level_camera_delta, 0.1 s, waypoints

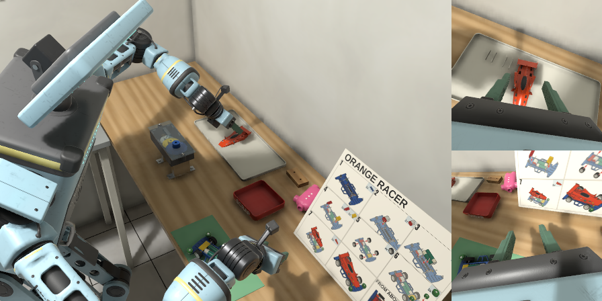R 107 938 762, 46 64 62, 80 -1 -59, 50. L 7 970 1367, 48 79 37, 61 0 -80, 67. Base. Camera 1039, -1 62 78, 100 2 0

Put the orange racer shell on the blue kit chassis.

R500500500500501502500 L504504502500501500500 B500500500
